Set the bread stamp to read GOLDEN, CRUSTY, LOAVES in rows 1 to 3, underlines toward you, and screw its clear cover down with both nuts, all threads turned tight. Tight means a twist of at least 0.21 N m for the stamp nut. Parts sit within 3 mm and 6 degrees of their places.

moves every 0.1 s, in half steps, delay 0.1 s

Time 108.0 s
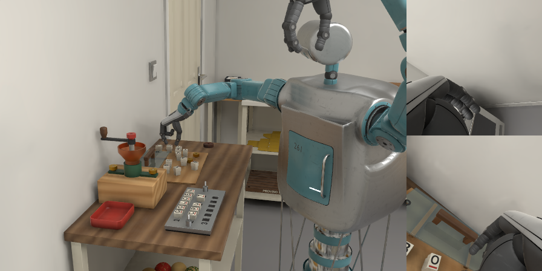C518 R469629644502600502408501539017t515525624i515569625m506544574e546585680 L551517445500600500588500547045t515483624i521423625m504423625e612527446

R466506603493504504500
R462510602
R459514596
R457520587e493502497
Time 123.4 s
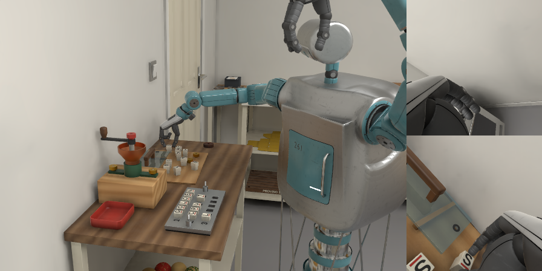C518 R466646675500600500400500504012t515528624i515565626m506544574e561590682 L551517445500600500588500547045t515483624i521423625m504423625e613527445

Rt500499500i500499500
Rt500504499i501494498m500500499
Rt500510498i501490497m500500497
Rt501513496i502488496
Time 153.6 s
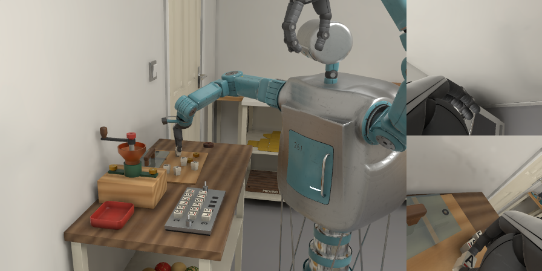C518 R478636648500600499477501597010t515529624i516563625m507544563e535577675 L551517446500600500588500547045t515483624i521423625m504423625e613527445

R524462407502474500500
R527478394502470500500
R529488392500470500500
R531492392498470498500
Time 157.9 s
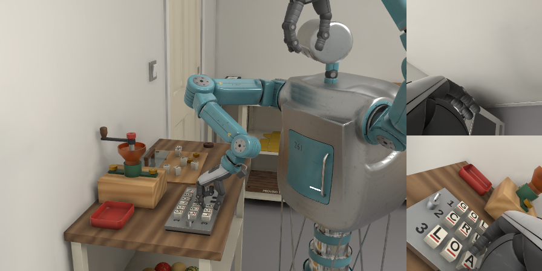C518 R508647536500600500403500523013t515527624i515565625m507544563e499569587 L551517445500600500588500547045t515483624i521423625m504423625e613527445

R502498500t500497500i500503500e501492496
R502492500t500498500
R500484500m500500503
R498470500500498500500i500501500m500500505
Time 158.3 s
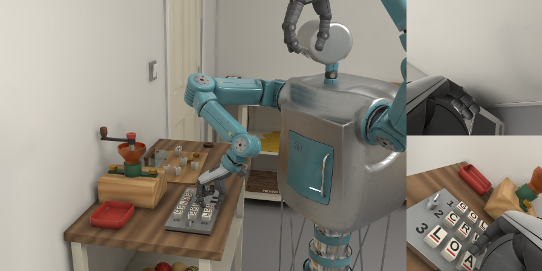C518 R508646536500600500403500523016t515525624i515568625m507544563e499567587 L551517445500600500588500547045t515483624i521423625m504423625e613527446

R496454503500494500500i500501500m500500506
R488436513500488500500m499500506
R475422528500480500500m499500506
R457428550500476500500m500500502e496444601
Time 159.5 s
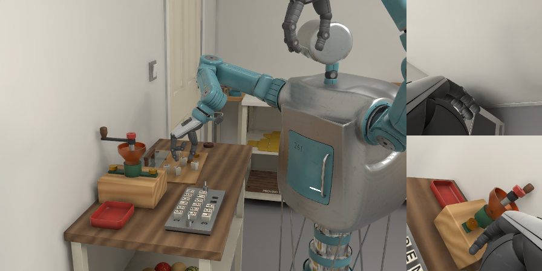C518 R483621580500600499403500476017t515525624i515569625m506543574e513562656 L551517445500600500588500547045t515483624i521423625m504423625e613527445

R470508612500476502500
R478520611502476502500
R481528606502476502500e606582566
R489548592500476500500e593576544
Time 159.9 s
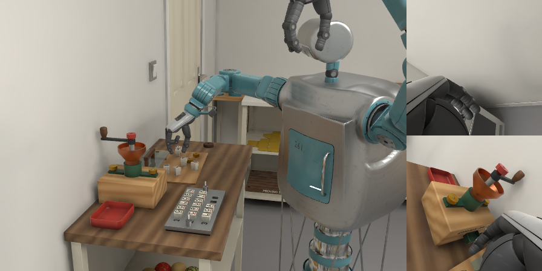C518 R479625601500600500408500461017t515525624i515569625m506543574e535578676 L551517445500600500588500547045t515483624i521423625m504423625e613527445

R495562575500476500500e576554529
R500562547502476502500e546522515
R503554522502476502500e520496508
R501532506e505490503
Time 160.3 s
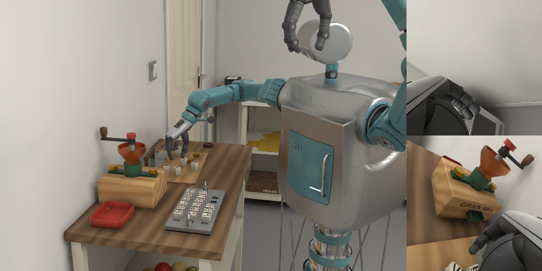C518 R479638612499600500417500444017t515525624i515569625m506543574e546585680 L551517445500600500588500547045t515483624i521423625m504423625e613527446

R500512502500494500500e500496500
hold
hold
hold
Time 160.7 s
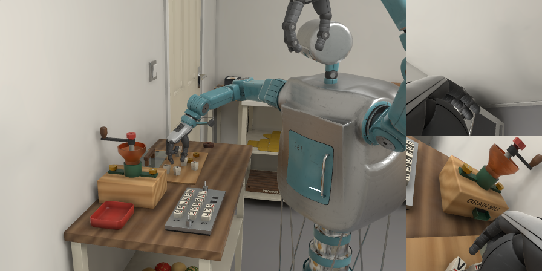C518 R478639612499600500418499443017t515525624i515569625m506543574e546584680 L551517445500600500588500547045t515483624i521423625m504423625e613527446

R498514500
R498526500500502498500
R500530500
R500526498t500502500i499498500e489486498
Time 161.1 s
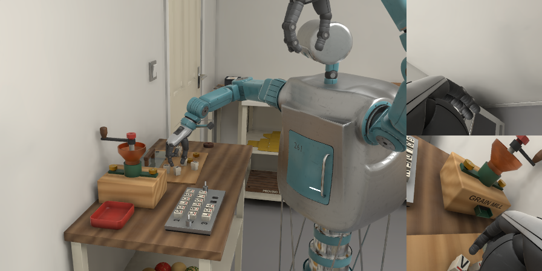C518 R478643612500600500417500444017t515525624i515569625m506543574e545584680 L551517445500600500588500547045t515483624i521423625m504423625e613527446

R500520498t500504500i499495500
R500512500i500495500
Rt500504500i500494500
Rt500503500i501494500
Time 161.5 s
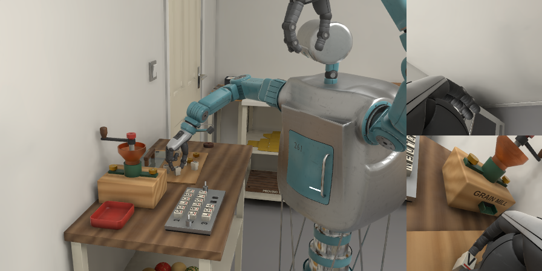C518 R478646612500600500417500444011t515528624i515564626m506543574e544582679 L551517445500600500588500547045t515483624i521423625m504423625e613527446

Ri501496499
Rt501507498i502492497m500500498
Rt502512497i502488496m500500497
R500490500t501513496m500500497
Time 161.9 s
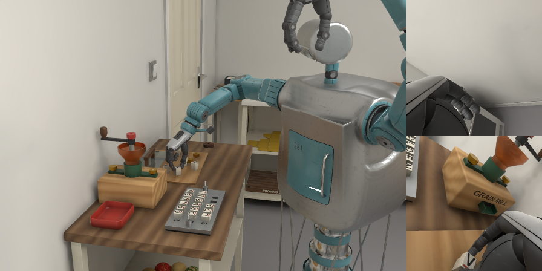C518 R478646612500600500417500444010t515528624i516563625m506543572e544582679 L551517445500600500588500547045t515483624i521423625m504423625e613527445

R500470500t501513496i501488496m500500497
R500446492500504500500m500500497
R501428477500514500500m500500497
R504426452502526500500
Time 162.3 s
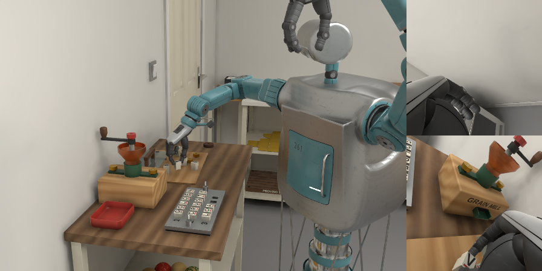C518 R478636610500600499415500448010t515529624i515563625m506544569e544581679 L551517446500600500588500547045t515483624i521423625m504423625e613527446

R510440422502532500500t501513497m500500497
R519458402500536500500
R526470397500538500500m500500497
R535478395500540500500e382440404
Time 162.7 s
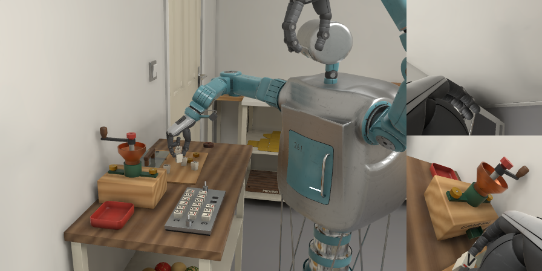C518 R482625591500600501404500471010t515529624i515563625m506544565e525573669 L551517445500600500588500547045t515483624i521423625m504423625e613527446

R540482396500540500500m500501498e385436381
R546486397498538500500e397440360
R550492398498538498500e415448344
R555498401500538498500e433460334
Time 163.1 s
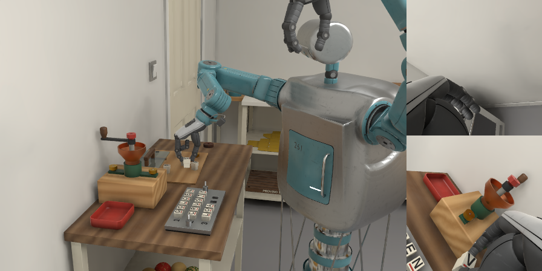C518 R491622569500600500400500498010t515529624i515563625m507545564e504561641 L551517445500600500588500547045t515483624i521423625m504423625e613527445

R557504402500538500500e452478328
R560516406500530500500e472496336
R561532412500518498500e491500351
R553552432500508498500e503504379
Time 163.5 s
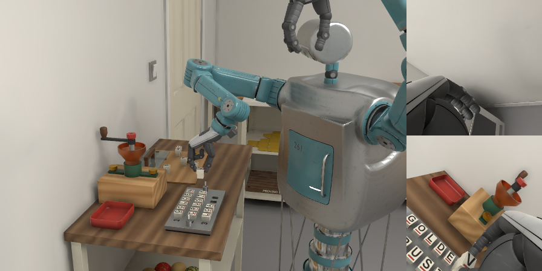C518 R504626550500600501402500520010t515529624i515563625m507545564e497558607 L551517445500600500588500547045t515483624i521423625m504423625e613527445

R538572455e504526413
R522572477498500500500e500538451
R509560492e499538476
R502538498e498524490
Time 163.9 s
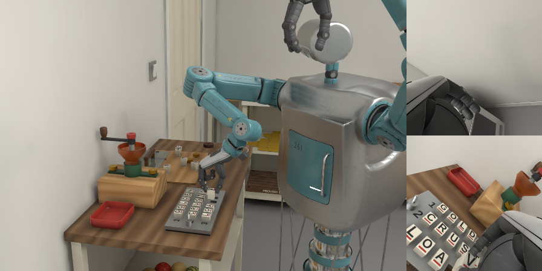C518 R509640544500600500402500521010t515529624i515563625m507545564e498564594 L551517446500600500588500547045t515483624i521423625m504423625e613527445

R500518500
hold
hold
hold
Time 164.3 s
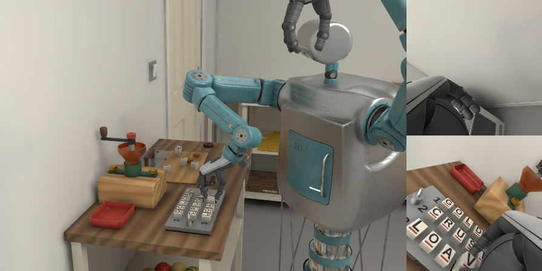C518 R509642543500600500402500521010t515529624i515563625m507545564e498566593 L551517445500600500588500547045t515483624i521423625m504423625e613527446

R500502500498502500500
R500506500
R500512500
R500514500
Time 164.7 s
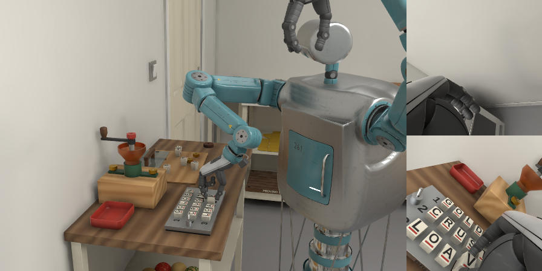C518 R509644543500600499402500522010t515529624i515563625m507545564e497567593 L551517445500600500588500547045t515483624i521423625m504423625e613527446

R500510500
R500504500
hold
hold
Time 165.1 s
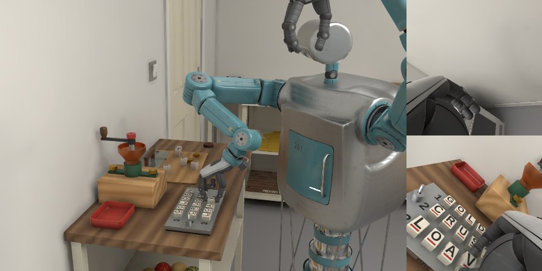C518 R509645543500600499402500522010t515529624i515563625m507545564e497568593 L551517445500600500588500547045t515483624i521423625m504423625e613527446

R500508500
R500514500
R500514500
R500508500t501510498i501491498m500500499
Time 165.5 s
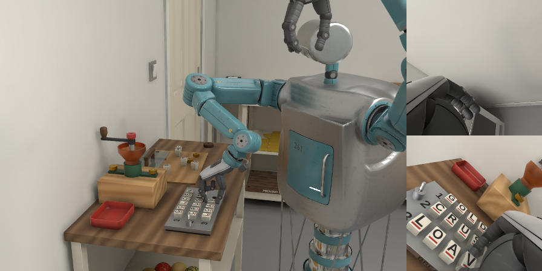C518 R509647543500600499402500522010t515529624i515563625m507545564e497569593 L551517445500600500588500547045t515483624i521423625m504423625e613527446

R500504500t500503499i500497499
R500502500500502500500t500499500i500501500m500500501
Rm500500501
R500500500500500500500t500498500i500501500
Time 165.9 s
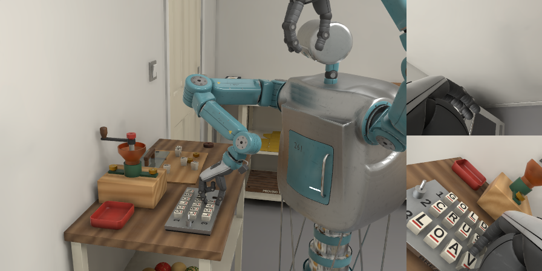C518 R509647543500600499403500523013t515527624i515565625m507545564e497570593 L551517445500600500588500547045t515483624i521423625m504423625e613527446

R502498500t500498500i500502500
Rt500497500i500503500
R502492500i500503500m500500501
R500484500t500501500i500501500m500501503
R498470500m500500506
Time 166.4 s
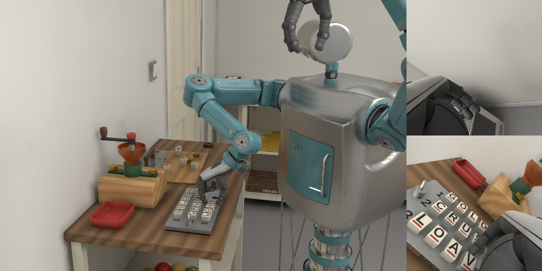C518 R510646543500600499403500522017t515525624i515568625m507545564e497569593 L551517445500600500588500547045t515483624i521423625m504423625e613527446

R495460505500498500500m500499504
R479450525m500500503e499458543
R460446545500496500500m500500502
R447456568
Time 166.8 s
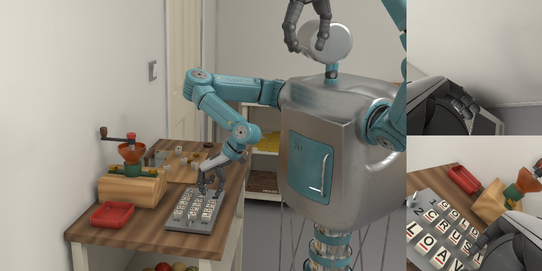C518 R505635548500600499402500521015t515526624i515568625m507544570e497561602 L551517445500600500588500547045t515483624i521423625m504423625e613527445

R442470584502496500500m500500502
R442480594m500500502e515488632
R445486597500496500500m500500502e528498633
R449490600500496500500m500500502e542508632
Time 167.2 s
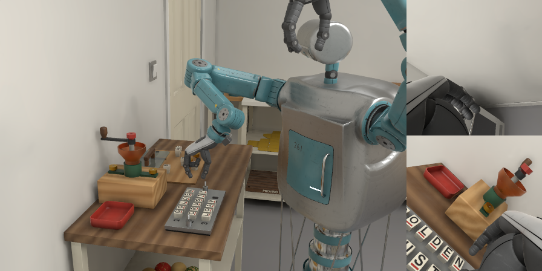C518 R493630567500600499402500518015t515526624i515568625m507544572e500559630 L551517445500600500588500547045t515483624i521423625m504423625e613527445

R454494602
R458496603500498500500m499500502
R460498604500496502500
R463498608502496502500
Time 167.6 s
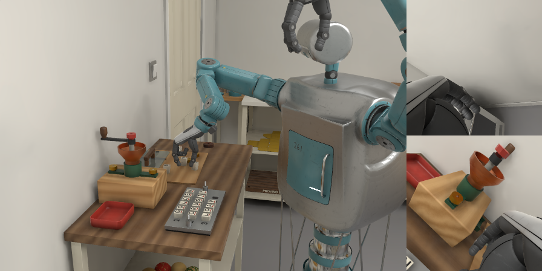C518 R485630586500600499401501516015t515526624i515568625m506544574e513565657 L551517445500600500588500547045t515483624i521423625m504423625e613527445

R467500609
R469502608502498500500
R474502610
R478502611
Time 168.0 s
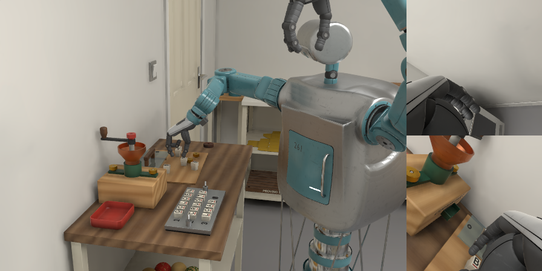C518 R477630612501600500401501514015t515526624i515568625m506544574e534578675 L551517445500600500588500547045t515483624i521423625m504423625e613527446

R482504612500500502500
R487506613
R491508612
R496510611e578534512
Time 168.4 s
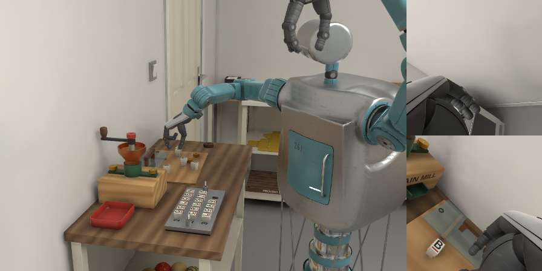C518 R475631633500600500401500514015t515526624i515568625m506544574e553587682 L551517445500600500588500547045t515483624i521423625m504423625e613527446

R500512610e569530506
R505518603e562522503
R509524592e551514502
R508528566e537510501
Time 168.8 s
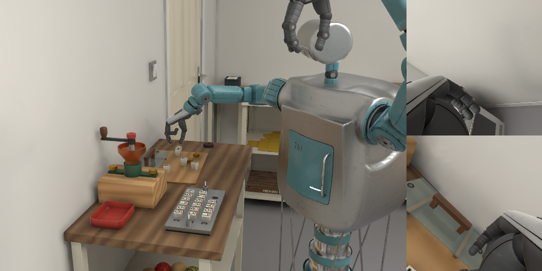C518 R475635657500600500401500514015t515526624i515568625m506544574e567592683 L551517445500600500588500547045t515483624i521423625m504423625e613527445

R506530540
R504520518
hold
hold
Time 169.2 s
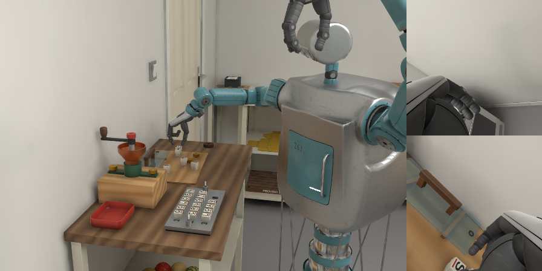C518 R476639663500600500401500514015t515526624i515568625m506544574e570593683 L551517445500600500588500547045t515483624i521423625m504423625e613527446

hold
R500514498
R499526496
R499530496
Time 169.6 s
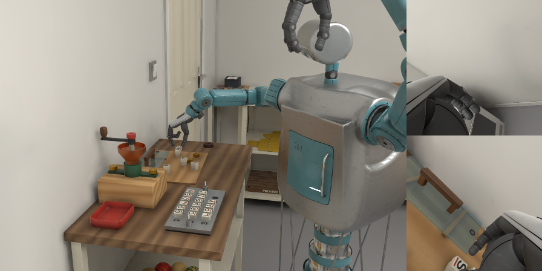C518 R476642662500600500401500514015t515526624i515568625m506544574e570593683 L551517445500600500588500547045t515483624i521423625m504423625e613527446

R500526498t500502500i500498500
R500520500t500505500i500495500
R500512500
Rt500504500i500495500
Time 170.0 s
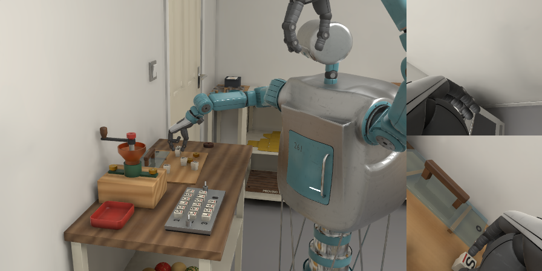C518 R476646662500600500401500514009t515530624i515564626m506544574e569593683 L551517445500600500588500547045t515483624i521423625m504423625e613527446

Rt500504500i500495500
Rt500502499i500497499
Rt500507497i501492497m500499497
Rt501512496i502488496
R500490500m500500497e502508498
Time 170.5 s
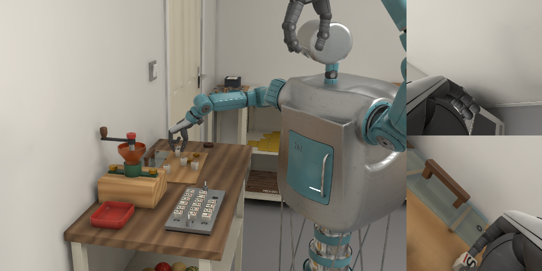C518 R476646662500600500401500514007t515531624i515561625m506544573e569593683 L551517445500600500588500547045t515483624i521423625m504423625e613527446

R500470500t501513497m500500497
R498450490500494500500m500500497
R499434476500486500500m500500497
R498434449500476500500
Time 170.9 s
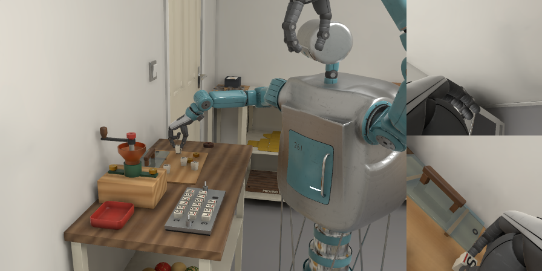C518 R476638661500600500401500511006t515532624i516562625m506544569e569592683 L551517446500600500588500547045t515483624i521423625m504423625e613527445

R499450418500468500500i502488496m500500497e469488500
R504468399500464500500e465492499
R510478392500462500500m500500497e463492498
R516484390500462498500e459484498
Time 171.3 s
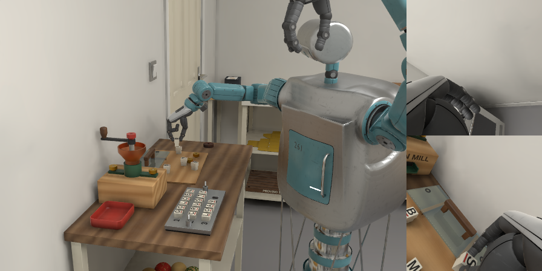C518 R477628640500600500401500484006t515532624i516562625m506544566e562589683 L551517445500600500588500547045t515483624i521423625m504423625e613527445

R520486392500462498500m500500497e456484497
R523488393500462500500e454486493
R525488395498460500500
R531492395498462500500
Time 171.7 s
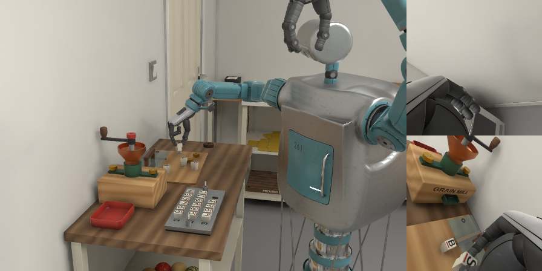C518 R481625618500600501410500457006t515532624i516562625m506544563e552586682 L551517445500600500588500547045t515483624i521423625m504423625e613527445

R533494395498462498500
R538496396500462498500
R540498398500462500500
R544498399498462500500
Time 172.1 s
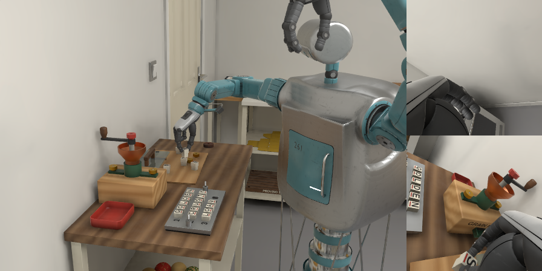C518 R489624596500600501425500434006t515532624i516562625m506544563e539579677 L551517445500600500588500547045t515483624i521423625m504423625e613527445

R547500400498462500500
R551504402500462498500
R553508403500462498500
R557516409498462500500e425464436
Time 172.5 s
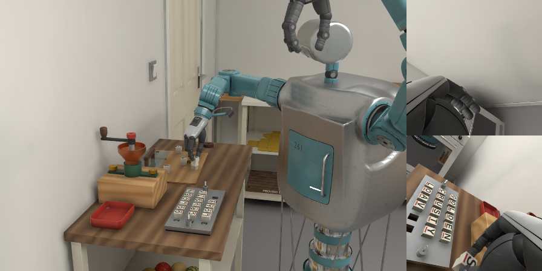C518 R499625577500600501443501418006t515532624i516562625m506544563e523572667 L551517445500600500588500547045t515483624i521423625m504423625e613527445

R560526414498462500500
R555542429498462500500
R544562448500462498500
R528564470500470498500
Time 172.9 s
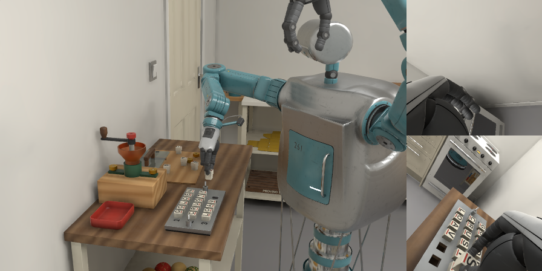C518 R510632561500600501468500405006t515532624i516562625m506544563e510568653 L551517445500600500588500547045t515483624i521423625m504423625e613527445

R512554487498484500500
R504536497498494500500t502512496m500501500
R500518502
hold
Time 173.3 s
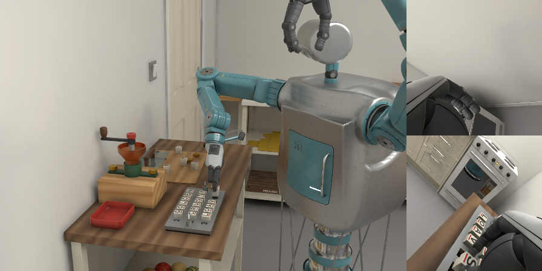C518 R513642558500600500479500402006t515532624i516562625m506544563e508572650 L551517446500600500588500547045t515483624i521423625m504423625e613527445

hold
R498498500
hold
hold
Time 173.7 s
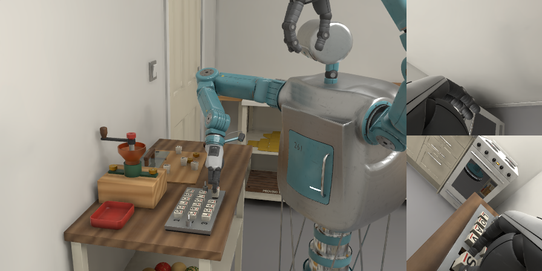C518 R513642558500600500479500402007t516532624i516562625m506545563e508572650 L551517445500600500588500547045t515483624i521423625m504423625e613527445

R500502500500502502500
R500506500
R502512500
R500516500
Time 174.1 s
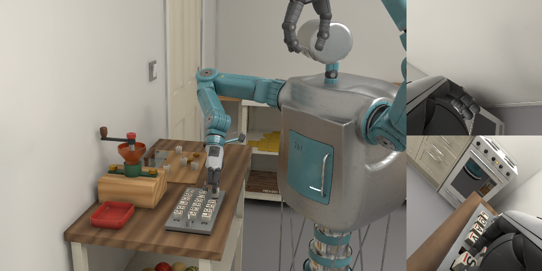C518 R513644558499600500478500402007t516532624i516562625m506545563e508573650 L551517445500600500588500547045t515483624i521423625m504423625e613527445

hold
R500504500
hold
hold
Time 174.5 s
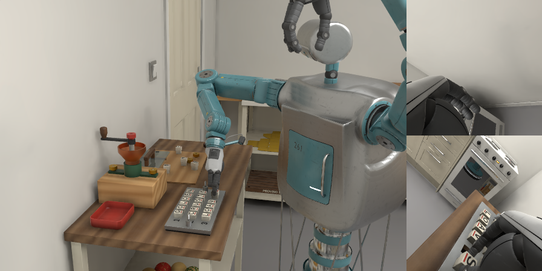C518 R513645558499600500478500402007t516532624i516562625m506545563e507573650 L551517445500600500588500547045t515483624i521423625m504423625e613527445

hold
R500508500
R500514500
R500514500
R500508500t501509497i501491497
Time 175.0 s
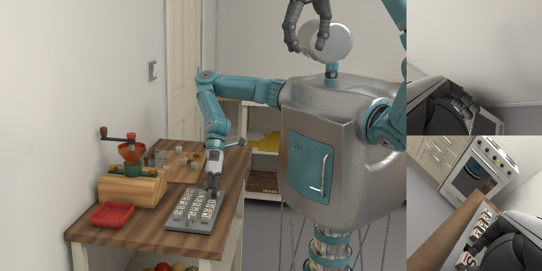C518 R513647558499600500478500402007t516532624i516561625m506545563e507574649 L551517445500600500588500547045t515483624i521423625m504423625e613527445

R500504500t500503499i500497499
Rt500499500i500501500
Rt500499500i500501500
Rt500499500i500502500
Rt500498500i500502500
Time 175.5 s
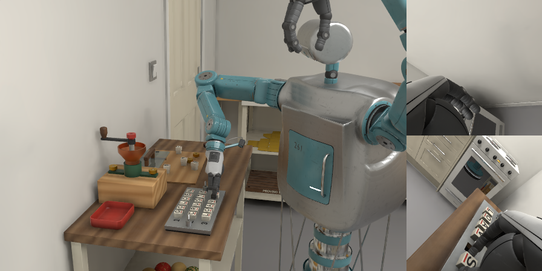C518 R513647558499600500478500402011t515529624i516564625m506545563e507575649 L551517445500600500588500547045t515483624i521423625m504423625e613527445

R500498500t500497500i500503500
R500492500i500502500
R500484500t500498500i500503500m500499504
R500470500500496500500t500497500i500503500m500500506e503478505
R500454502500492500500m500500506e507468513
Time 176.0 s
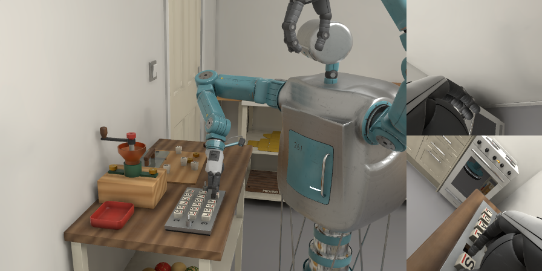C518 R513645558499600500478500402014t515527624i516567625m506544565e507573650 L551517445500600500588500547045t515483624i521423625m504423625e613527445

R500432512500480500500m500500502e519460525
R499418525500468500500m500500502
R494418548500462500500m500500502
R487434574500460500500
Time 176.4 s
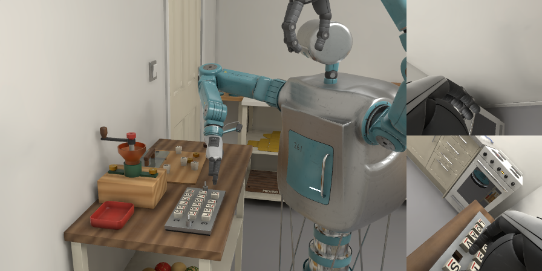C518 R512628564499600500498500400017t515525624i516569625m506544570e514566658 L551517445500600500588500547045t515483624i521423625m504423625e613527445

R476458593500460500500m500500502
R468480603502460500500m500500502
R463498606502458498500m500500502
R459508607502458498500m500500502
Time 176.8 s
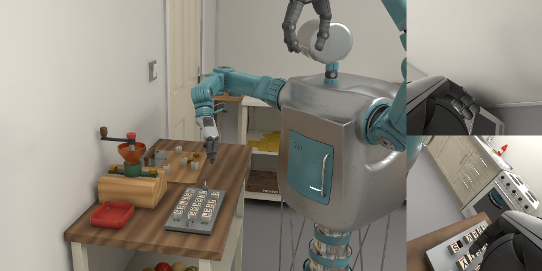C518 R506622584499600499528499404017t515525624i516569625m506544572e527573671 L551517446500600500588500547045t515483624i521423625m504423625e613527445

R457518607502460500500
R457522607504460499500m500500502
R461528606504460499500m500500501
R467534605504460499500
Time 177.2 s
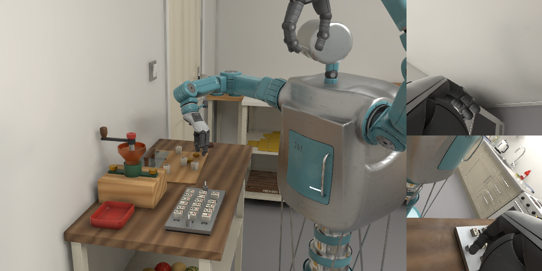C518 R498626606500600498554499416017t515525624i516569625m506544574e532576674 L551517445500600500588500547045t515483624i521423625m504423625e613527445

R478544599504460499500
R490550588504460501500
R497550562504460501500
R501544535504462499500
